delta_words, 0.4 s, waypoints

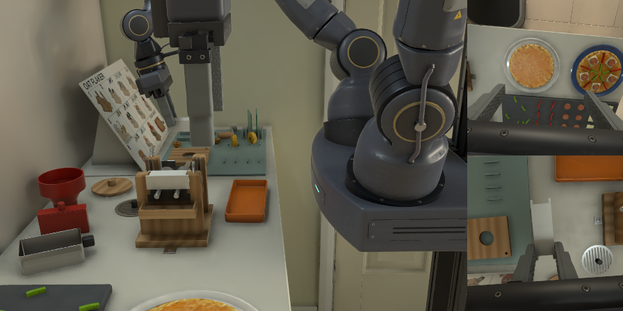R -158 300 1083, 26 96 0, -3 1 -100, 25. L -30 124 460, 0 100 0, -5 0 -100, 110. Base. Camera 1304, -1 34 94, 100 4 0

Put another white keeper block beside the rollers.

R left 1 up 22 near 150 cw 1 close 3 L right 0 B500500500
